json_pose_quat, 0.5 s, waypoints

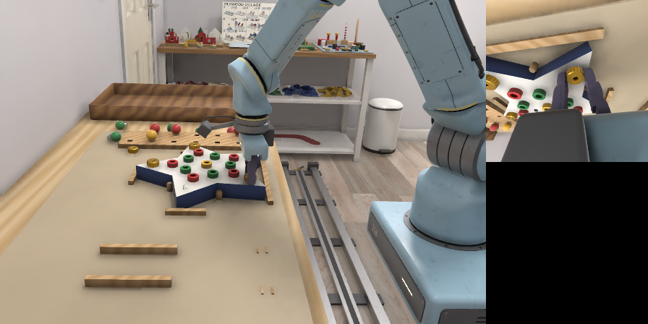R 449 -77 823, 0 0 -100, -9 100 0, 23. Base. Camera 497 737 1181, -4 -92 -38, -100 3 3
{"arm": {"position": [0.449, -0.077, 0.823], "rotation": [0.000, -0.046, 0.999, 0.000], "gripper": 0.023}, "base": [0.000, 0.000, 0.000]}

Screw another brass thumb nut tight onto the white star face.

{"arm": {"position": [0.438, -0.071, 0.823], "rotation": [0.000, 0.471, 0.882, -0.001], "gripper": 0.000}}
